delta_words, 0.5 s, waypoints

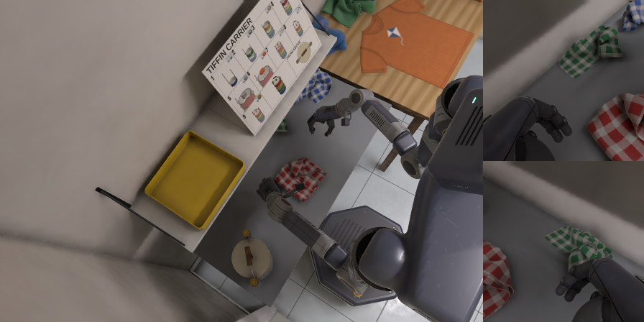R 144 1380 617, -12 94 -32, -93 0 36, 40, tips 15 19 124, 24 74 125, 6 75 125, -10 40 66, -21 39 59. L -46 1389 380, 17 98 12, 58 0 -81, 35, tips 15 -22 125, 24 -72 125, 6 -72 125, -10 -40 66, -22 -39 60. Base. Camera 1484, -12 93 34, 99 13 0

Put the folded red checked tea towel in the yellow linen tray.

R left 31 near 47 cw 34 open 1t500500500i500501500m500500500r500500499l500500500 L left 2 up 32 near 15 tipaway 1 cw 1 tipleft 1 open 1t500500500i500500500m500500500r500500500l500500499 B500500500
